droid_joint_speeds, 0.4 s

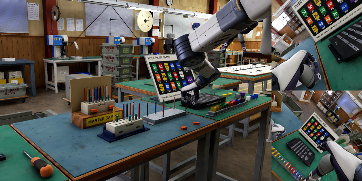R joints 10 139 -50 130 -34 3 153, 356 -471 322, 0 0 -100, 100 0 0, 96, tips 15 -12 123, 21 106 124, 4 106 125, -13 107 122, -28 104 102. L joints 59 -12 -106 69 -161 69 -81, 486 -205 46, 7 -7 -99, -99 13 -8, 0, tips 17 -37 106, 19 -53 108, 7 -45 65, -10 -42 57, -22 -42 52. Torso joints 814. Base. Camera -24 963 372, 58 -79 -20, -80 -59 2

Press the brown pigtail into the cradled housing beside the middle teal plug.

[0.00, 0.00, 0.00, 0.00, 0.00, -0.01, 0.00, 0.00, 0.000, 0.000, 0.000, 0.000, 0.000, 0.000, 0.000, 0.000, 0.000, 0.000, 0.000, 0.000, 0.000, 0.000, 0.000, -0.04, -0.03, 0.12, -0.02, -0.02, 0.25, -0.26, 1.00, 0.000, 0.003, 0.004, 0.000, 0.000, 0.000, 0.000, 0.003, 0.005, 0.000, 0.001, 0.005, 0.001, 0.000, 0.003, 0.001, 0.000, 0.000, 0.000]
